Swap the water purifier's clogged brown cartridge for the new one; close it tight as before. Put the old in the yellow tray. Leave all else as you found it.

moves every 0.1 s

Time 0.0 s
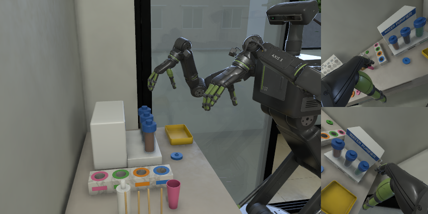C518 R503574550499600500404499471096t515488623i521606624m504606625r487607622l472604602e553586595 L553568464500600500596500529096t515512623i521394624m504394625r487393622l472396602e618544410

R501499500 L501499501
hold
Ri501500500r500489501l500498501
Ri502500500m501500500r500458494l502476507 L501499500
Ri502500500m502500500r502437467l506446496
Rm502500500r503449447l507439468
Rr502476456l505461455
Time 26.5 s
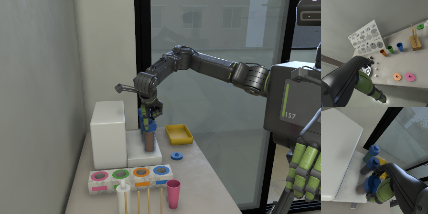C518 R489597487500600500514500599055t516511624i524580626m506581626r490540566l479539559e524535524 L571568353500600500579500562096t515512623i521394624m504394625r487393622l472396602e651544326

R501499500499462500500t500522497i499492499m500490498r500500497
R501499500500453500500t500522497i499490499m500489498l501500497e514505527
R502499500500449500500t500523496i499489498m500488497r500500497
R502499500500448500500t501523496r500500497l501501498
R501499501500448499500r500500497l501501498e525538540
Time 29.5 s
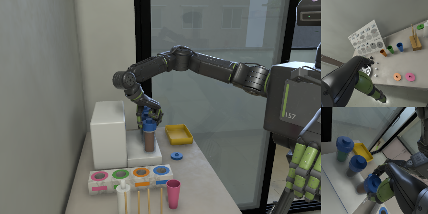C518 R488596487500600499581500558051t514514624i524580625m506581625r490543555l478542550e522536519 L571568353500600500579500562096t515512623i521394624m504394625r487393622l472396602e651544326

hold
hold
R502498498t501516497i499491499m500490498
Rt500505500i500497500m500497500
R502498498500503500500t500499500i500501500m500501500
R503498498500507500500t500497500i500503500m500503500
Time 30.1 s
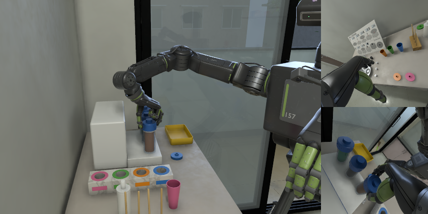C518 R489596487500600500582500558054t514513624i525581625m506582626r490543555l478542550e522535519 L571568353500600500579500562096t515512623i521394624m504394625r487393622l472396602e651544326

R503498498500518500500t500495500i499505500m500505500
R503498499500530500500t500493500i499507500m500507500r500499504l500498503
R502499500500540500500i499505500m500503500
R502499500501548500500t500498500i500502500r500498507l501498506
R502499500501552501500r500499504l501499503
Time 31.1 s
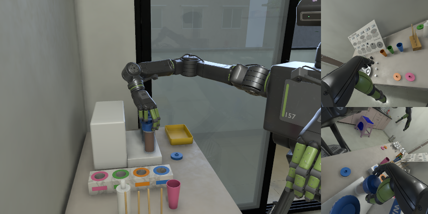C518 R489596487500600500548500413066t514506624i524588625m506588625r490540564l478539558e535548543 L571568353500600500579500562096t515512623i521394624m504394625r487393622l472396602e651544326

R502499500500552501500t501500500r500500502l501500501
R502499500500552500500
R502498500500552500500
R502499499500552500500e528524517
R501499499500550500500
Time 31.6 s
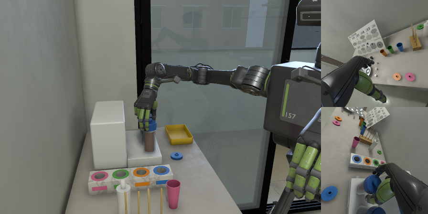C518 R489596487500600500464500407066t515506624i524588625m506588625r490540566l479539559e551561557 L571568353500600500579500562096t515512623i521394624m504394625r487393622l472396602e651544326

R501498499500548501500
R501499500501548500500
R501499500501548500500e495497497
R500499500500548501500
R500498500500550501500
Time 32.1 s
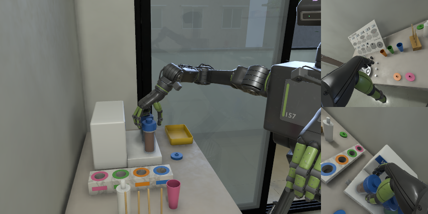C518 R489596487500600500402500479066t515506624i524588625m506588625r490540566l479539559e553562558 L571568353500600500579500562096t515512623i521394624m504394625r487393622l472396602e651544326

R501499499500551500500
R501498499501552500500
R501498500501552500500
R501498500501552500500
R501499500501552500500e468473461
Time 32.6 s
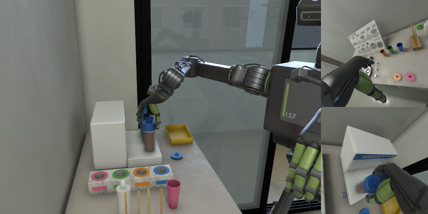C518 R489596486500600499427501568066t515506624i524588625m506588625r490540566l479539559e535549544 L571568353500600500579500562096t515512623i521394624m504394625r487393622l472396602e651544326

R501499500501553500500
R501497500501553500500e477478461
R502499500501552500500e483476465
R501497500501547500500e489478471
R501497500500538500500e493485479
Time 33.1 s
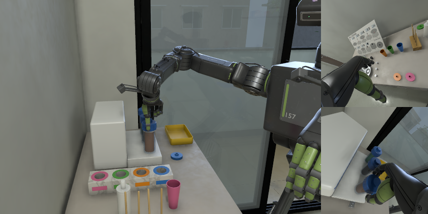C518 R489596486500600500504500600066t515506624i524588625m506588625r490540566l479539559e525536525 L571568353500600500579500562096t515512623i521394624m504394625r487393622l472396602e651544326

R501498500500525500500
R501499500500511501500
hold
hold
hold
Rt500505500i500495500m500495500
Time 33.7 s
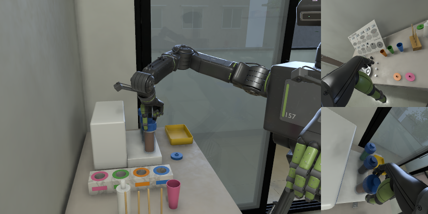C518 R489596486500600500526500597066t515506624i524587625m506588625r490540566l479539559e524535522 L571568353500600500579500562096t515512623i521394624m504394625r487393622l472396602e651544326

hold
R502499500500499500500t500505500i500495500m500495500
Rt500504500i500495500m500495500
R501498500500497500500t500504500i499495500m500495500
R501498500500494500500t500504500i499500500m500499500
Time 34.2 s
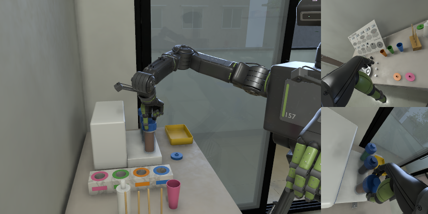C518 R489596487500600500524500597054t515512624i524582625m506581626r490540566l479539559e524535523 L571568353500600500579500562096t515512623i521394624m504394625r487393622l472396602e651544326

R501498500500485500500t500507500i499497500m500497499r500500499
R501498500500474500500t500515498i500493499m500493498r500500497l500500497e506498511
R501499500500462500500t501522497i500488499m500489498
R501499500500454500500m500489498r500500497
R501499500499450500500t501522496i499487498m500488497r500500497l501501498
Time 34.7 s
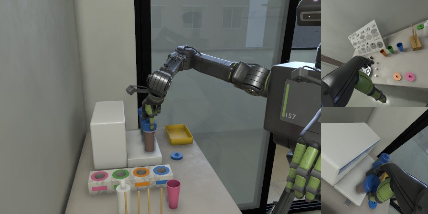C518 R489596487500600500460500592052t515514625i524581625m506580625r490540563l479540556e527536531 L571568353500600500579500562096t515512623i521394624m504394625r487393622l472396602e651544326

R501499499499449499500l501501498
R501499499500448499500r500500497l501501498
R501499499500449500500i499488499l500500498
R501499499500449500500t502522496r500501497l500500498
R502499499500449500500
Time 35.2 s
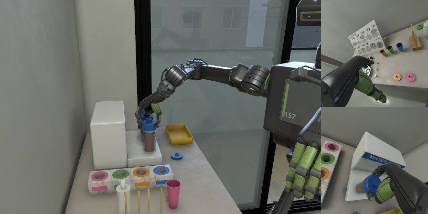C518 R489596487500600500402500520051t514514624i524580625m506580625r490541559l479540553e542554550 L571568354500600500579500562096t515512623i521394624m504394625r487393622l472396602e651544326

R502499499500449500500m500489498r500501498l500501498
R502499499499448499500
R502499499499449499500t503522496r500501498e521512511
R502499499500450500500
R502499499500451500500
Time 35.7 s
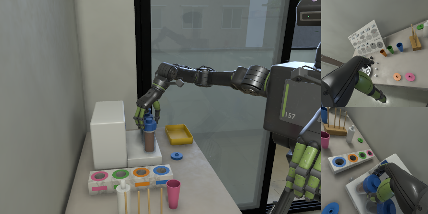C518 R489596487500600500426500433051t514514624i524580625m505580625r490542556l478541551e555565559 L571568353500600500579500562096t515512623i521394624m504394625r487393622l472396602e651544326

R502499499500451499500e492496496
R502499499500450499500
R502498499500449499500
R502498499500448500500
R502497499499448500500
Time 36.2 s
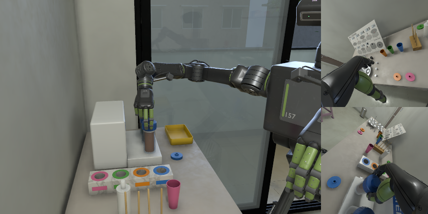C518 R489596487500600501511501401051t514513624i524580625m506580625r490542556l478541551e545557553 L571568353500600500579500562096t515512623i521394624m504394625r487393622l472396602e651544326

R502497499499448500500
R502497499499448500500
R502497499500449500500
R502497499500450500500
R502497499500456500500
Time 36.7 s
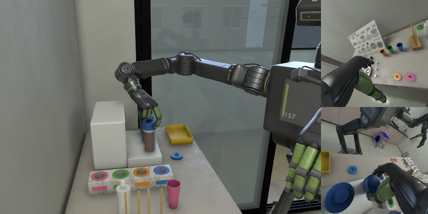C518 R489595487500600500582500443051t515513624i524580625m506579625r490542556l478541551e529544536 L571568353500600500579500562096t515512623i521394624m504394625r487393622l472396602e651544326

R502497500500465500500e485489474
R502497500500479500500
hold
R501499501
hold
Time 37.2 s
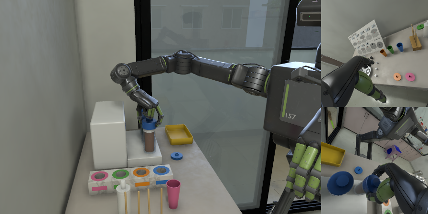C518 R489594487500600500597500474051t516513624i524580625m506579625r490542556l478541551e525541529 L571568353500600500579500562096t515512623i521394624m504394625r487393622l472396602e651544326

hold
hold
R502495499500502500500
R502491500500505500500
R502486500500509500500
R501482500500512500500
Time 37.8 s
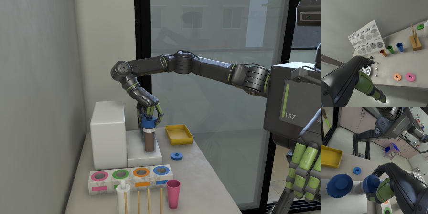C518 R489592487500600500595500469051t516513624i524580625m506579625r490542556l478541551e526541530 L571568353500600500579500562096t515512623i521394624m504394625r487393622l472396602e651544326

R500478500500515501500
R500476500500517501500
R498478499500518500500
R495481498500518500500
R492484497500518500500
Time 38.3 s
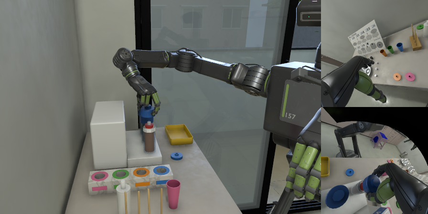C518 R487580486500600500580500440051t516513624i524580625m506579625r490542556l478541551e529540534 L571568353500600500579500562096t515512623i521394624m504394625r487393622l472396602e651544326

R489486497501518500500
R486488497501518500500e500493497
R484489496500518501500
R481492495500518501500
R478495495500518501500
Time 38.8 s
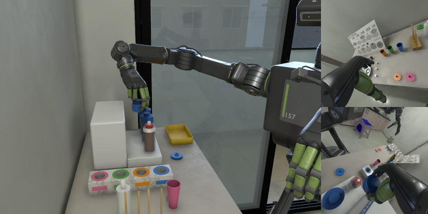C518 R480575485500600500557500418051t516513624i524580625m506579625r490542556l478541551e528538532 L571568353500600500579500562096t515512623i521394624m504394625r487393622l472396602e651544326

R475497494500517500500
R474498494500516500500
R473500493500516501500
R473501493500517501500t500523496r499501500
R477503495500518501500
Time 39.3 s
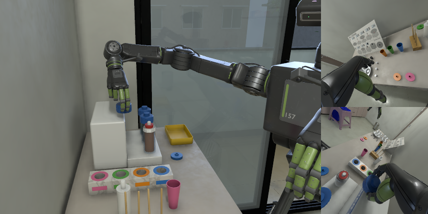C518 R464575481501600500525500403051t515513624i524580625m506579625r490542556l478541551e524537524 L571568353500600500579500562096t515512623i521394624m504394625r487393622l472396602e651544326

R482504496500518501500
R488506497500517501500
R492506498500516501500
R497505499500513501500
R500504499500510501500
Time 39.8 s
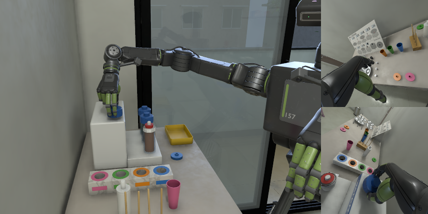C518 R456579479500600500495500400051t514513624i524580625m506579625r490543556l478541551e524538526 L571568353500600500579500562096t515512623i521394624m504394625r487393622l472396602e651544326

R501506500500506500500
R501506500
R502503500
hold
R502498500
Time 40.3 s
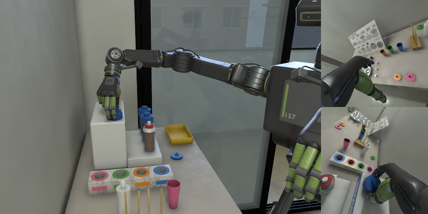C518 R456581479500600500490500401051t514513624i524580625m506579625r490543556l478541551e525539528 L571568353500600500579500562096t515512623i521394624m504394625r487393622l472396602e651544326

hold
Rt502517498i499492499m500492499
Rt500506500i500497500m500497500
Rt500499500i500501500m500501500
R501498500501501500500t500497500i500503500m500503500
R501497500t500496500i500505500m500505500
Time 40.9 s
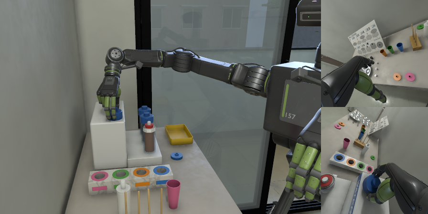C518 R456581479500600500489500401057t515510624i524582625m506582626r490543556l478541551e525539528 L571568353500600500579500562096t515512623i521394624m504394625r487393622l472396602e651544326

R502491500500501501500
R502484500i500502500r500499502l500499502
R503478500500503500500
R506474500500505500500r500498506l500498505
R518477503500506500500r500499504l500499504
